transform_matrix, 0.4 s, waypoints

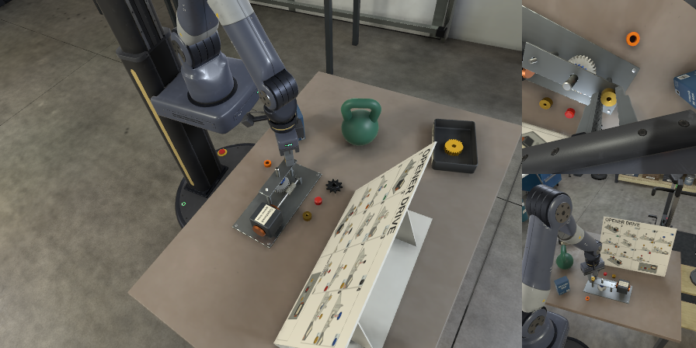R 405 -152 816, 0 0 -100, -62 79 0, 22. Base. Camera 754 -677 1541, -42 48 -77, 86 48 -17
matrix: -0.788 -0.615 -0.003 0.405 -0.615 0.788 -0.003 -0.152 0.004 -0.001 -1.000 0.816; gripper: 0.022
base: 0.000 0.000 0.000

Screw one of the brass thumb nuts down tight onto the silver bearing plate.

matrix: -0.977 0.215 0.000 0.406 0.215 0.977 -0.009 -0.152 -0.002 -0.009 -1.000 0.815; gripper: 0.000
